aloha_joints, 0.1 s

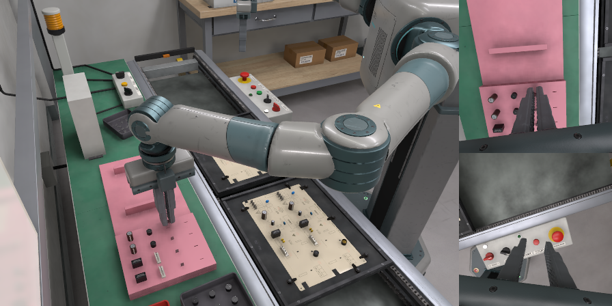R joints 93 52 -80 119 -82 99 -112, 516 -257 152, 0 0 -100, 2 -100 0, 36. L joints 89 58 -92 79 -90 87 -38, 656 495 48, 0 -1 -100, -86 -51 0, 6. Torso joints 614. Base. Camera 491 1034 662, 4 -79 -62, -100 -6 1
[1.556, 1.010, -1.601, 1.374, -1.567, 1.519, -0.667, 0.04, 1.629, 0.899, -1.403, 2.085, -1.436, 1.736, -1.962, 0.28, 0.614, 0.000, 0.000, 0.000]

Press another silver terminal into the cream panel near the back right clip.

[1.572, 0.977, -1.592, 1.455, -1.565, 1.545, -0.554, 0.00, 1.629, 0.899, -1.403, 2.084, -1.436, 1.735, -1.963, 0.28, 0.614, 0.000, 0.000, 0.000]
